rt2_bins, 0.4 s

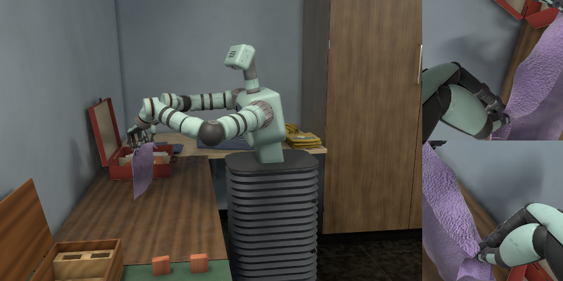R 544 82 235, 0 6 -100, 99 14 0, 0, tips 12 32 105, 18 41 105, 4 42 106. L 588 234 248, 8 5 -100, -82 57 -3, 0, tips 13 -27 103, 18 -35 103, 4 -36 104. Base. Camera 361 1755 625, -5 -97 -23, -100 6 -3

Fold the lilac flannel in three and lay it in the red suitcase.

0 115 139 168 138 130 75 255 128 128 128 128 128 128 128 128 128 151 122 168 142 119 80 255 128 128 128 128 128 128 128 128 128 128 128 128
